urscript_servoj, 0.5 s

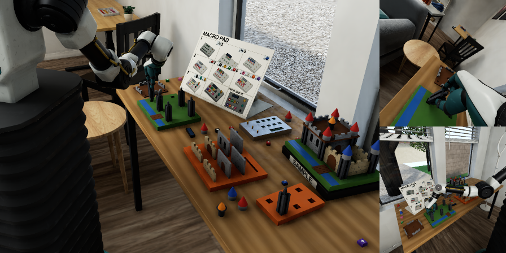R joints 37 1 63 26 -71 -44, 625 -187 100, 1 2 -100, 76 65 2, 6, tips 17 32 124, 15 62 125, 7 45 63, -11 43 56, -22 42 51. Torso joints 436. Base. Camera -743 -714 728, 84 22 -50, 25 -97 0
servoj([0.6441, 0.0231, 1.1078, 0.4500, -1.2394, -0.7596])
rq_move(238)
set_thumb([0.017, 0.032, 0.124])
set_index([0.015, 0.062, 0.125])
set_middle([0.007, 0.045, 0.063])
set_ring([-0.011, 0.043, 0.056])
set_little([-0.022, 0.042, 0.051])
set_torso([0.436])
set_base([0.000, 0.000, 0.0000])

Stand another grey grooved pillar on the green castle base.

servoj([0.6461, 0.0237, 1.0660, 0.4561, -1.2031, -0.7783])
rq_move(255)
set_thumb([0.017, 0.048, 0.119])
set_index([0.018, 0.046, 0.119])
set_ring([-0.010, 0.042, 0.056])
set_little([-0.021, 0.041, 0.051])
set_base([0.000, 0.000, 0.0002])
